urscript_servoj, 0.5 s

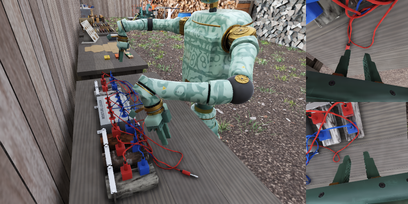R joints 88 62 -81 106 113 -105 77, 488 -331 212, 18 -1 -98, -1 -100 1, 28. L joints 68 51 -67 84 126 -144 46, 458 398 124, -28 24 -93, -65 -76 -1, 28. Torso joints 384. Base. Camera 671 848 578, -29 -81 -51, -94 33 0
servoj([1.5441, 1.0906, -1.4172, 1.8514, 1.9757, -1.8257, 1.3422]) # right
rq_move(189) # right
servoj([1.1928, 0.8836, -1.1696, 1.4601, 2.2032, -2.5207, 0.8022]) # left
rq_move(189) # left
set_torso([0.384])
set_base([0.000, 0.000, 0.0000])

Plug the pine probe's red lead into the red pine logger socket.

servoj([1.5472, 1.0913, -1.4170, 1.8531, 1.9791, -1.8290, 1.3445]) # right
servoj([1.2288, 0.7521, -1.4975, 1.1412, 2.1216, -2.5365, 0.6523]) # left
set_torso([0.383])
set_base([0.000, 0.000, -0.0001])
